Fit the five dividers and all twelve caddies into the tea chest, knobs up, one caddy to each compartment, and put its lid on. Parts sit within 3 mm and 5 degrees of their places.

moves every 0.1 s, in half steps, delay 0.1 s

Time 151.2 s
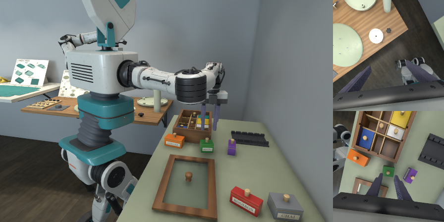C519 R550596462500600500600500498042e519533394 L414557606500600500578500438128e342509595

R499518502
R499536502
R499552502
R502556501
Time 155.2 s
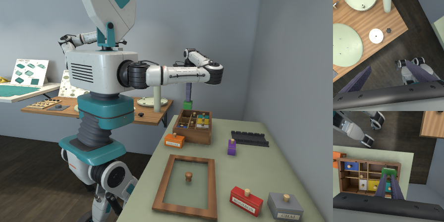C519 R534587545500600499524500597015e551535473 L414557606500600500578500438128e342509595

R501526510
R501512503
hold
hold
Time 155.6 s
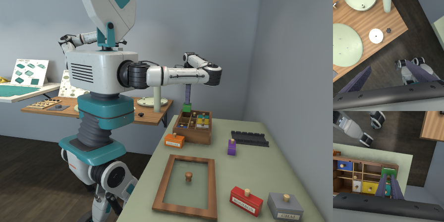C519 R534591548500600500521500598015e550537476 L414557606500600500578500438128e342509595

R500502496
R501508494
R502514496
R500520500
R499522502
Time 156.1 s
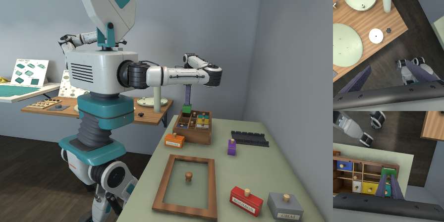C519 R534593547500600500521500598015e550538475 L414557606500600500578500438128e342509595

R498522504501500498500
R498520504
R499516502
R500516500
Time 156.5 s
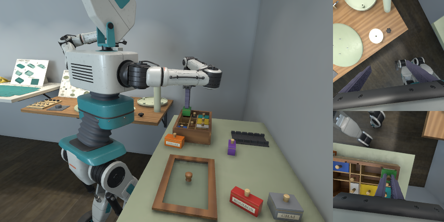C519 R534598548501600500521499598015e550540475 L414557606500600500578500438128e342509595

R500516500
R500510500
hold
hold
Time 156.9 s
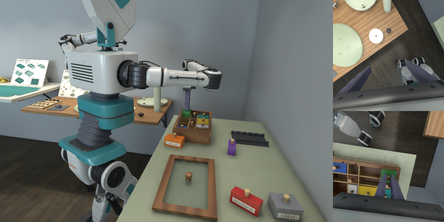C519 R534601548500600500521499598015e550541475 L414557606500600500578500438128e342509595

R500510500
R500522500
R500528500
R500528500
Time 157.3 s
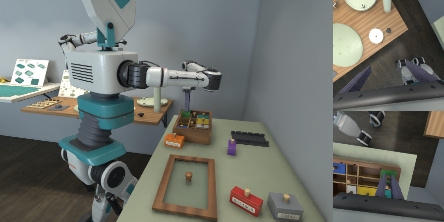C519 R534603548501600500521500598015e550542475 L414557606500600500578500438128e342509595

R501524498
R500520500500500500510
R500512500500500500509
hold
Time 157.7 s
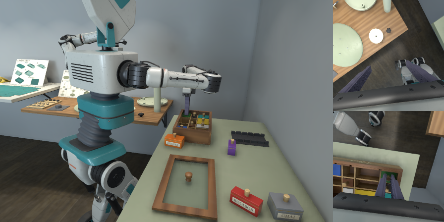C519 R534609548500600500522500598015e550545474 L414557606500600500578500438128e342509595

hold
hold
hold
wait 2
R500478500
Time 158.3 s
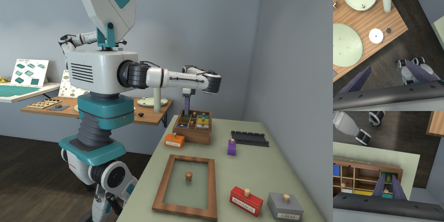C519 R534609548500600500521499598024e550545474 L414557606500600500578500438128e342509595

R502456496
R508442477500506500500
R514442453499516502518
R522458427499528502500e511478431
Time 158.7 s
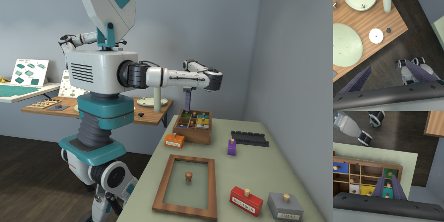C519 R535599544501600501525499597024e551542472 L413557606500600500578500438128e342509595

R528480408499538502500e509486402
R531494398501542503500e501492391
R531498398501544503500
R531500398499544502500
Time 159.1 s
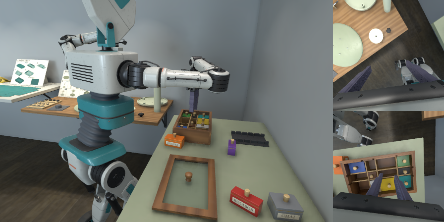C519 R541595524499600502552499586042e552539453 L414557606500600500578500438128e342509595

R531502398499542502500
R531502398498542504500
R531500398501544503500
R531500398501544503500
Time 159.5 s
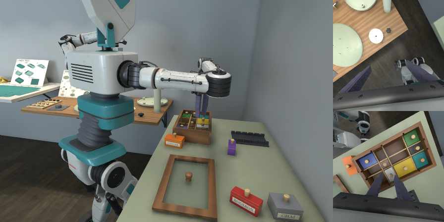C519 R548595502498600502577500564042e547537428 L414557606500600500578500438128e342509595

R531500398499542502500
R533500399500542500500
R533502399500542500500
R531500398500542500500
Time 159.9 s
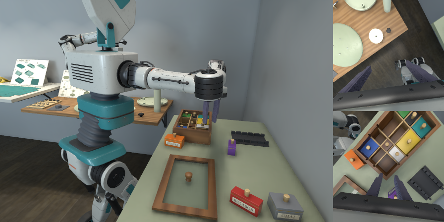C519 R555595479499600504594500535042e534534407 L414557606500600500578500438128e342509595

R533500399502544501500
R533500399502544501500e438494452
R533502399500542500500
R534502398500542500500
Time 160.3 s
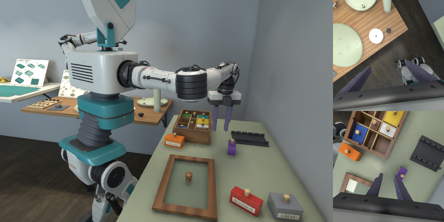C519 R563595457500600506600500503042e519531394 L414556606500600500578500438128e342509595

R532500397500542500500
R531500398500542500500
R533500399501544498500e464502482
R534500398501544498500 Le501504503
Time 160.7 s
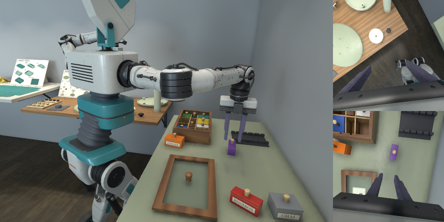C519 R570596434501600507595501470042e508530388 L413557606500600500578500438128e342509595

R533502399501542498500e475496491
R533502399498542499500e487494495
R534498398498542499500
R534500398501542498500
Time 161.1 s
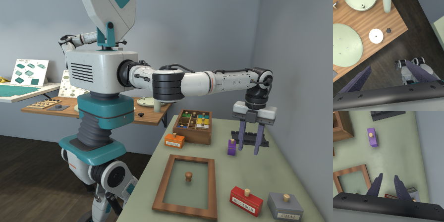C519 R577595412504600507581501441042e503530385 L414556606500600500578500438128e342509595

R534502398499544497500
R533500399499544497500
R533500399499542497500
R531500407499538497500
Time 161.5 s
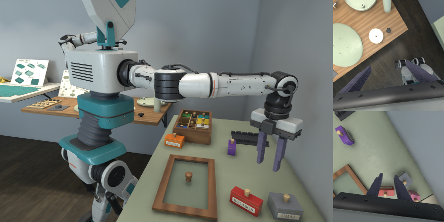C519 R584596389507600506557501418042e504530386 L413557606500600500578500438128e342509595

R527500421499532497500
R522500439498522499500
R517500457498512499500
R510500478
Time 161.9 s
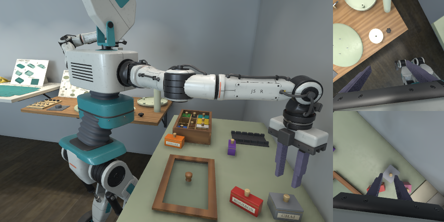C519 R590596373509599505538501407042e510530389 L414557606500600500578500438128e342509595

hold
hold
hold
R500518500
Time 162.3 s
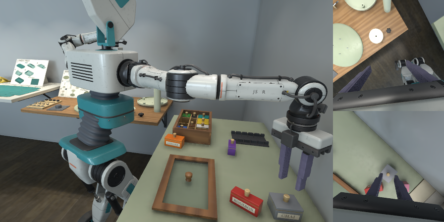C519 R590596371510599504537500407042e512530389 L414557606500600500578500438128e342509595

R500538500
R499552502
R501556503
R500548500
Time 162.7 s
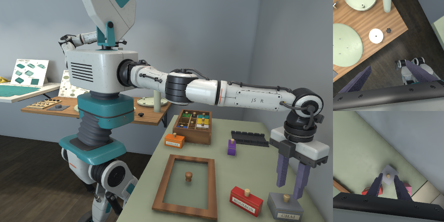C519 R590605371510599504537500407042e512533389 L414557606500600500578500438128e342509595

R500534500
R500518500
hold
hold
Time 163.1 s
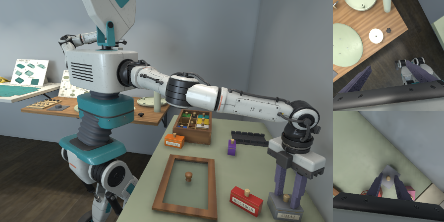C519 R590611371510599504537500407042e512535390 L414557606500600500578500438128e342509595

hold
R498500499500500500460
R498500499500500500460
R500500500500500500460
R500500500500500500464
hold
